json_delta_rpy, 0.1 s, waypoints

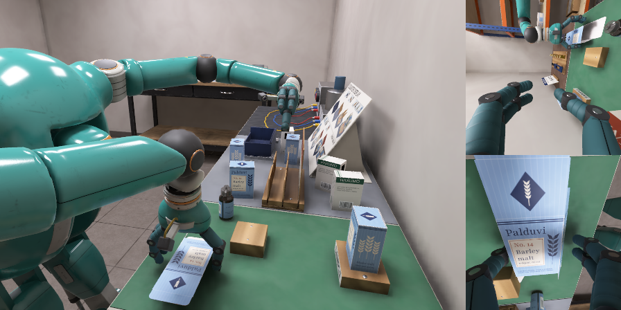R 423 -119 29, -6 21 -98, -100 0 6, 92, tips 0 -55 146, 12 54 147, -12 55 147. L 575 163 250, 0 -98 -17, 1 17 -98, 33, tips 0 26 146, 12 -25 147, -12 -24 147. Base. Camera 599 -563 411, -19 92 -35, 98 21 1

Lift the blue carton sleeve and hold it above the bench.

{"right": {"position": {"x": 0.0, "y": 0.0, "z": -6.0}, "rotation": {"roll": 0.0, "pitch": -0.1, "yaw": 0.0}, "grip": 0.72, "thumb": {"thumb_x": 0.0, "thumb_y": 1.0, "thumb_z": 0.0}, "index": {"index_x": 0.0, "index_y": -1.7, "index_z": 0.0}, "middle": {"middle_x": 0.0, "middle_y": -1.0, "middle_z": 0.0}}, "left": {"position": {"x": -0.4, "y": 0.0, "z": -0.1}, "grip": 0.25, "thumb": {"thumb_x": 0.0, "thumb_y": -0.5, "thumb_z": 0.1}, "index": {"index_x": 0.0, "index_y": 0.4, "index_z": 0.4}, "middle": {"middle_x": 0.0, "middle_y": -0.1, "middle_z": 0.4}}, "base": {"forward": -0.1, "left": -0.3, "turn_left": 0.0}}
